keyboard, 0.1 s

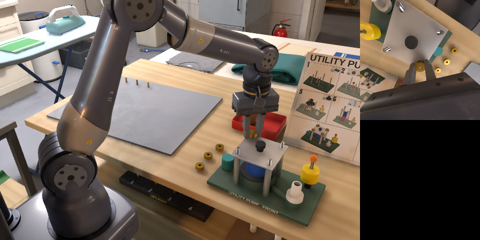R 180 518 756, 0 100 0, -98 0 -18, 24. Base. Camera 651, -2 53 85, 100 4 0

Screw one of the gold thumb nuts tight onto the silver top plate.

> e13 x24
